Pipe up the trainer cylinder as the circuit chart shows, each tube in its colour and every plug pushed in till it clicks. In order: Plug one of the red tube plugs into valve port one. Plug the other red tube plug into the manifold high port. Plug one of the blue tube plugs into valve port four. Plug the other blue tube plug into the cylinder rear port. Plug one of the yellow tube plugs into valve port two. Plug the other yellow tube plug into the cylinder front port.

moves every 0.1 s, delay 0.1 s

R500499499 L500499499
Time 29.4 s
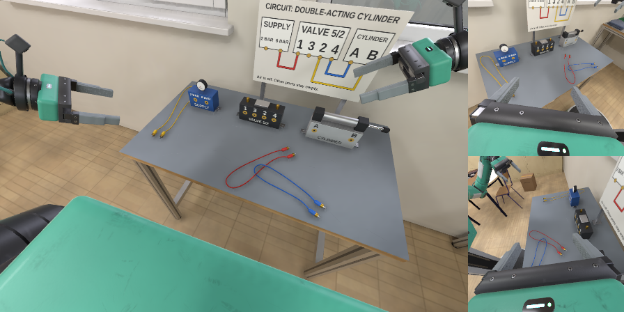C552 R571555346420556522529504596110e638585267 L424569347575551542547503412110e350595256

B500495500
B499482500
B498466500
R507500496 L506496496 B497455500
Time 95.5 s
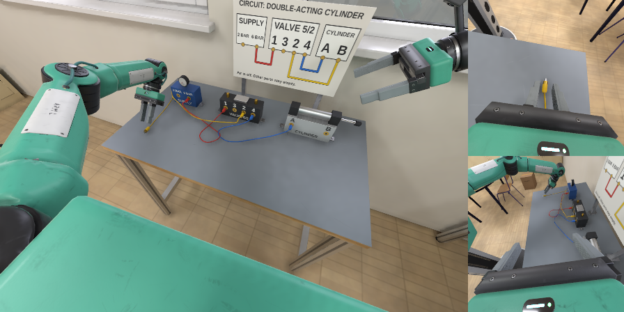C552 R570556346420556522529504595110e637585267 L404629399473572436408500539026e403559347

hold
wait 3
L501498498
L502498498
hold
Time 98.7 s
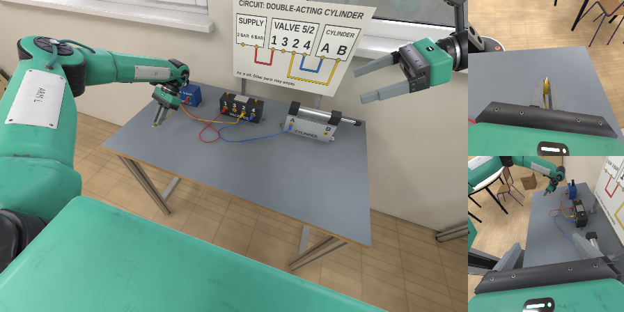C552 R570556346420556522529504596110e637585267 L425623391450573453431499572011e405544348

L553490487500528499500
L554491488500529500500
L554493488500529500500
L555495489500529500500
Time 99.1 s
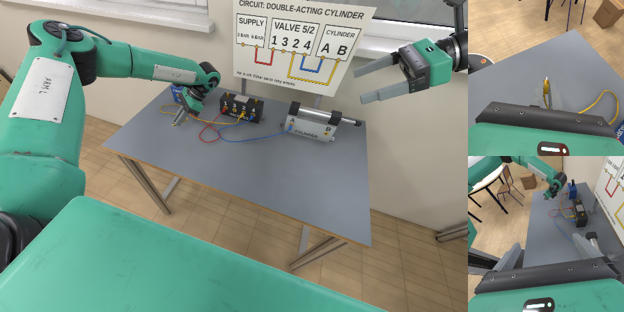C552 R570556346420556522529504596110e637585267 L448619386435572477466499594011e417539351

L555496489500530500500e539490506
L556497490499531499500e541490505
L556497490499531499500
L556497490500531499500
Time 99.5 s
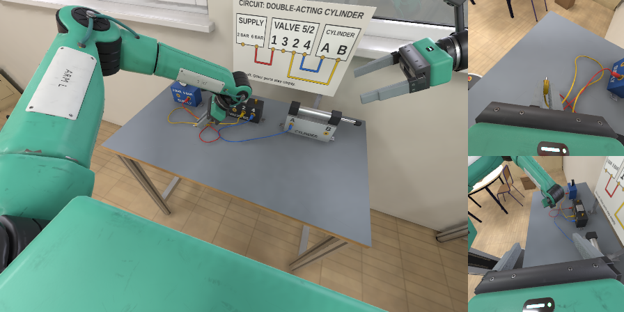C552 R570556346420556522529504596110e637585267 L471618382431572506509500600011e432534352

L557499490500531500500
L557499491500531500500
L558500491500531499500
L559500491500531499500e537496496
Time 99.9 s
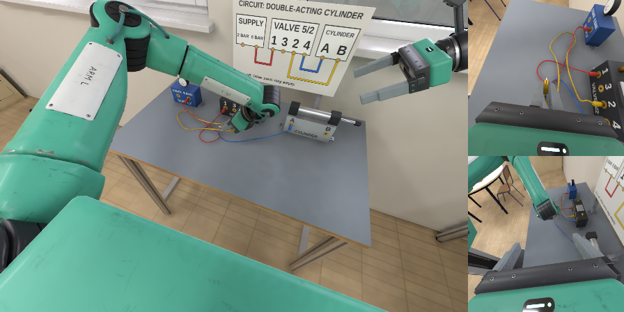C552 R570556346420556522529504596110e637585267 L495618378441572536552500585011e448533352

L559501490500532499500e536497495
L560502491500531499500e535499494
L561503491500531499500e534500493
L561503491500530499500
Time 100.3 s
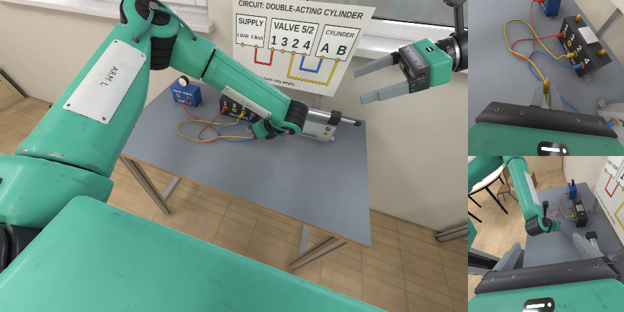C552 R570556346420556522529504596110e637585267 L517618375460573556581500559011e459531350

L561503491500530499500
L560504491500529499500
L561505492500528499500
L561505493500527499500e527509492
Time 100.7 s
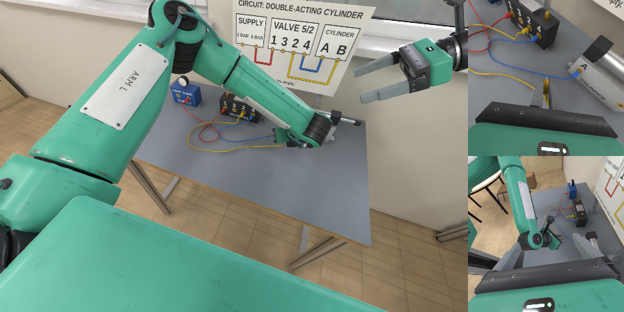C552 R570555346420556522529504596110e637585267 L547620371490573568599500514011e475533347

L561507494500526499500e526508491
L559508496500525499500
L554509499500522499500
L547509503500519499500
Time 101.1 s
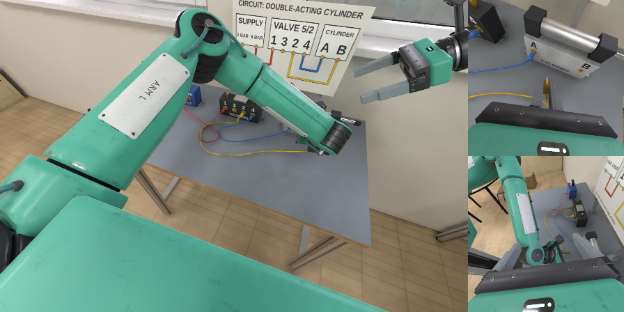C552 R570555346420556522529504595110e636585267 L569623369512573568598500482011e483536344

L536509507500512499500
L525508510500506499500
L514506510
L506504509500501499500
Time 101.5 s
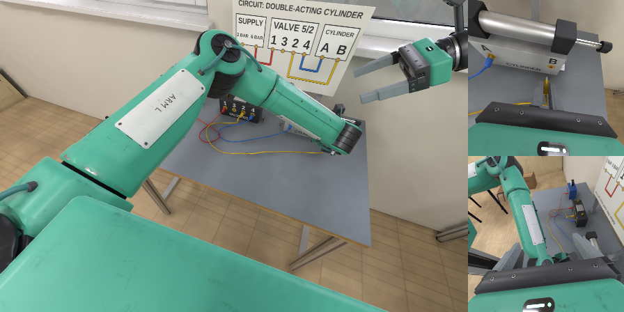C552 R570555346420556522529504595110e636585267 L587628371526573564593500463011e491544340

hold
hold
hold
hold
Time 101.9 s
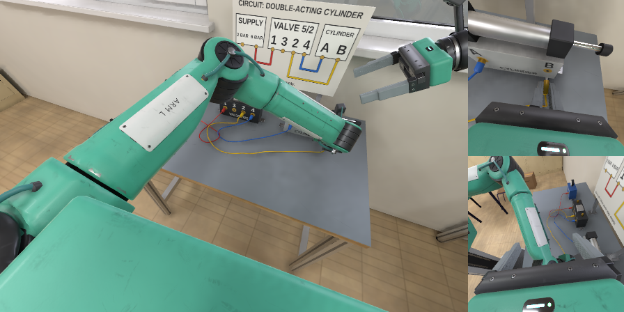C552 R570555346420556522529504596110e636585267 L588629373526572564593500462011e491545341

L499499500
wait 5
L498499499
L497499500
hold
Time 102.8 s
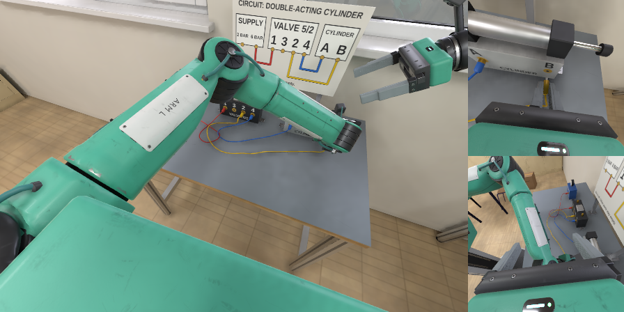C552 R570555346420556522529504595110e636585267 L588629373526573564593500462011e491545341

hold
L499499499
hold
L500497501502500499500
L500496503504501498500e505499498
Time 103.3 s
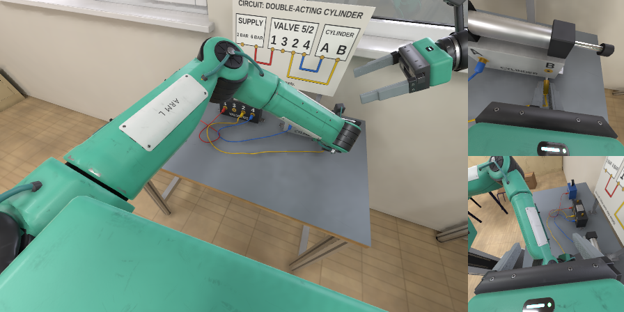C552 R570555346420556522529504596110e636585267 L588629374527572564593499462011e491545341

L501497504504501499500
L501498505
L501499507
L502498509
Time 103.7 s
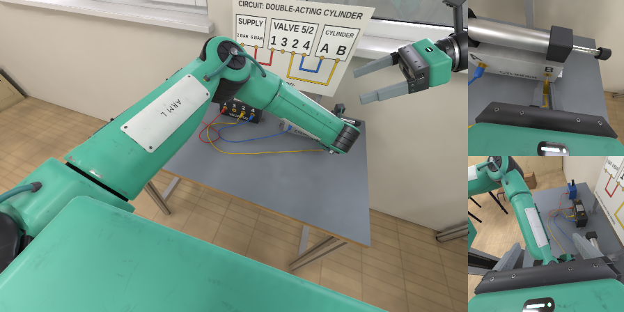C552 R570556346420556522529504596110e636585267 L588628376528569566592500461011e492545340

L503498509
L502499510e500512501
L502499510501500499500e497516503
L502499509e496515503
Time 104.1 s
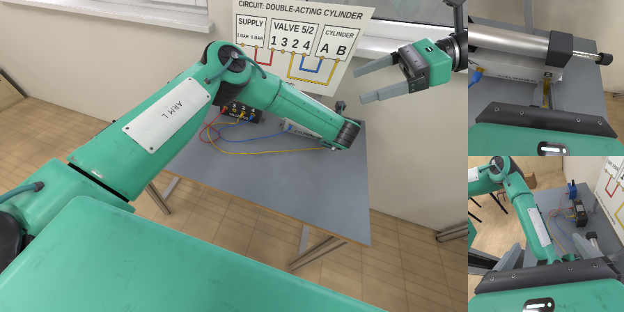C552 R570555346420556522529504596110e637585268 L590628379527570566592500461011e492548341

hold
L500499505
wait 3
L500499503
L499499501
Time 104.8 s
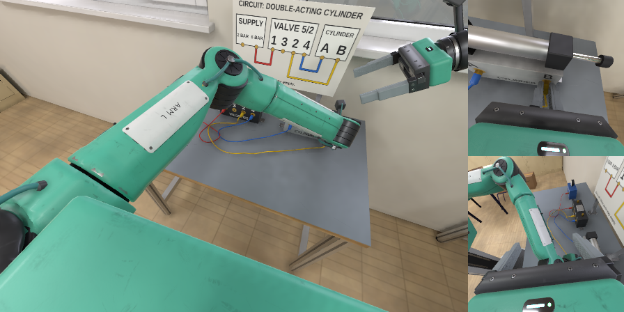C552 R570555346420556522529504596110e637585268 L590628379528570566592500461011e491549341

L498499500
L498499499
hold
L498499498
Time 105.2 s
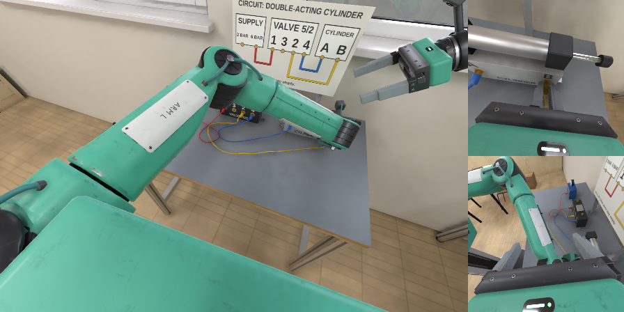C552 R570556346420556522529504595110e636585267 L590628379528569567592500461011e490549341

hold
hold
L498499499500500500515
hold
hold
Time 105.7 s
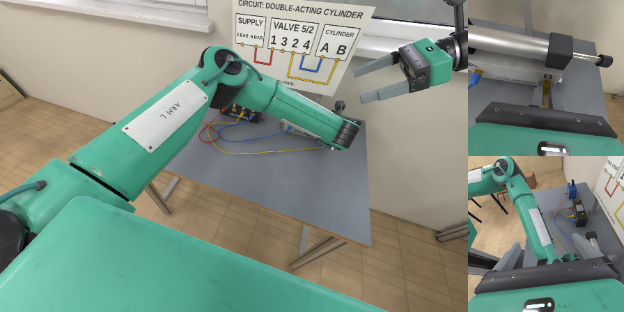C552 R570555346420556522529504595110e636585267 L590628379528569567592500461027e490549341

hold
hold
hold
L493489494
L485479488
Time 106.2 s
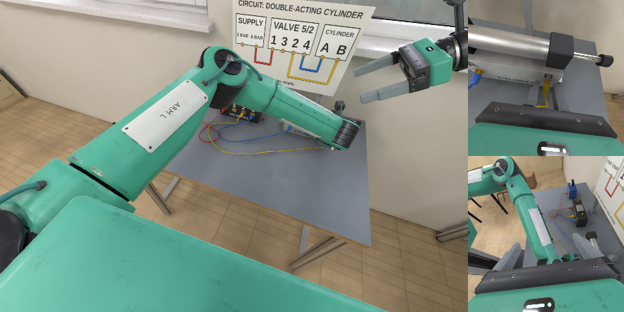C552 R570556346420556522529504595110e636585267 L589627378528569567592500461026e489548341

L472472486
L462473486500500500533e469472511
L454476489e462473512
L450480491499500500540e459475511
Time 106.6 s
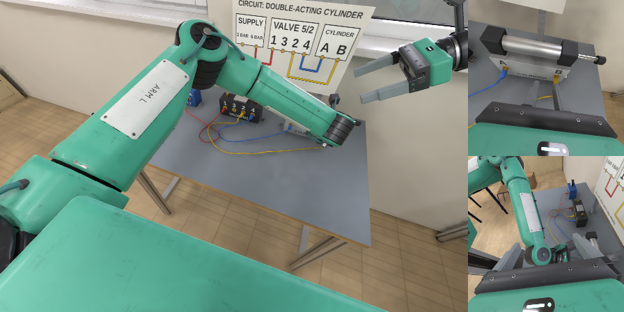C552 R570555346420556522529504596110e636585267 L575616373529569567592500461051e477536346

L447483492499501501540
L446485493499501501540
L446488495e451486507
L445489496e452486504
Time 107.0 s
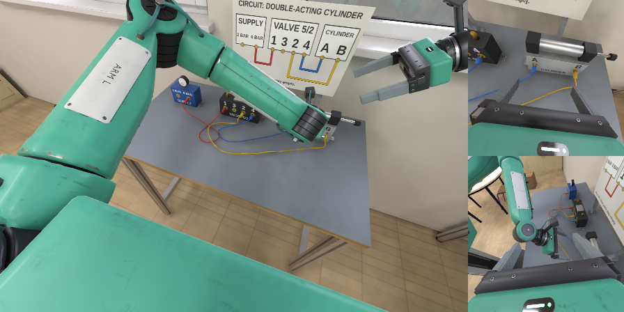C552 R570556346420556522529504596110e637585267 L554610370529570566592499460109e457528350

L445490496e452486501
L445490496e450488499
L445492497500501501500e447492497
L445492497e444494495
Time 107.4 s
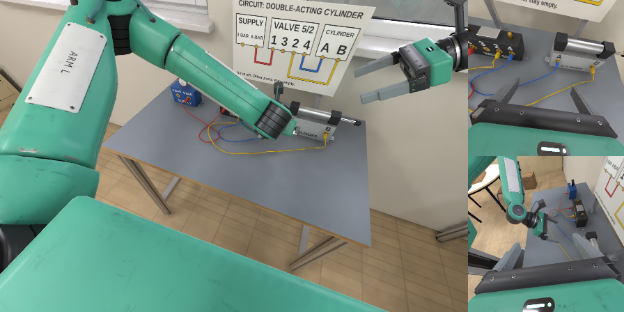C552 R570555346420556522529504596110e637585267 L531606368529570566591500459109e436523350

L445493497e443495492
L446492497499500500500e443497488
L446493497e438505485
L446493497499501500500e432517481
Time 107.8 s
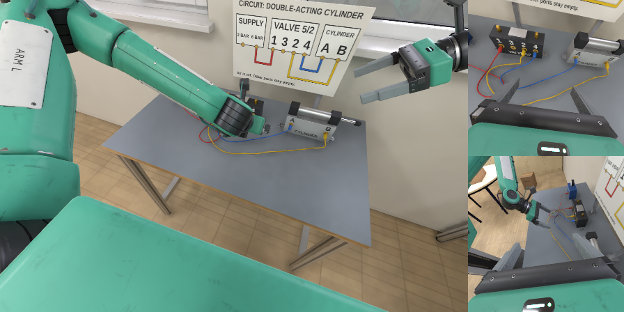C552 R570556346420556522529504596110e637585267 L512604368530570565591499459109e418522347

L446493497e429528477
L446492498e431527471
L446492497500500501500e433527464
L447492497
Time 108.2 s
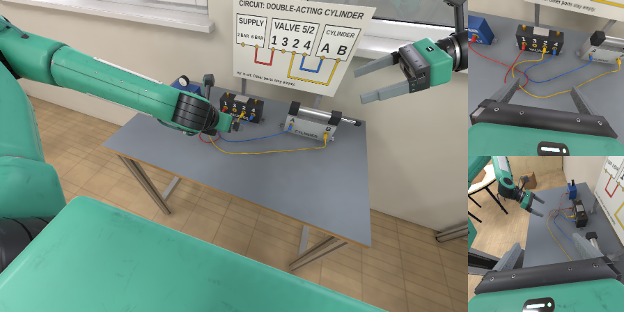C552 R571556346420556522529504596110e637585267 L489601367531570564591499458109e389531337

L451493497
L457492497500500500500
L465493496e463523462
L472494497
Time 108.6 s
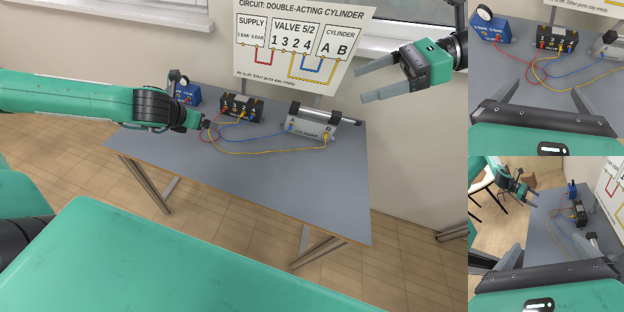C552 R571555346420556522529504596110e637585267 L468598366531570564590499457109e361543315

L480496498500500501500
L488496499
hold
hold
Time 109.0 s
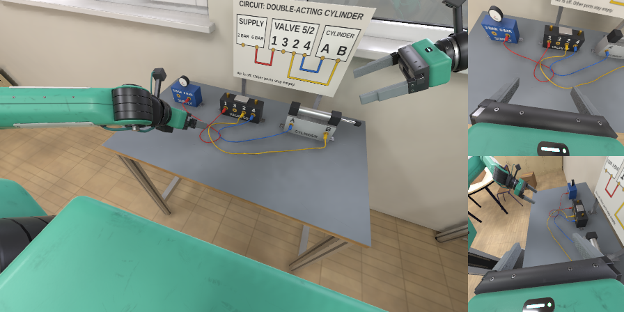C552 R571556346420556522529504595110e637585267 L462597366530571564590500457109e356547308

hold
L500499498
hold
hold
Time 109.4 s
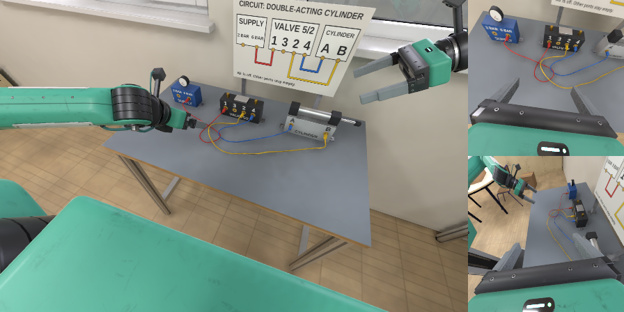C552 R571556346420556522529504595110e637585267 L462597365530571564590500457109e356547308

hold
hold
hold
hold
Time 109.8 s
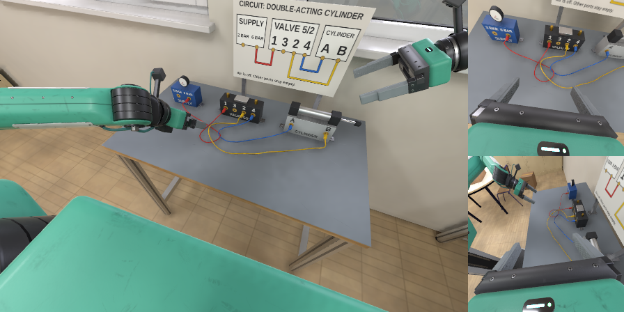C552 R571556346420556522529504595110e637585267 L462597365530571564590500457109e356547308

hold
hold
hold
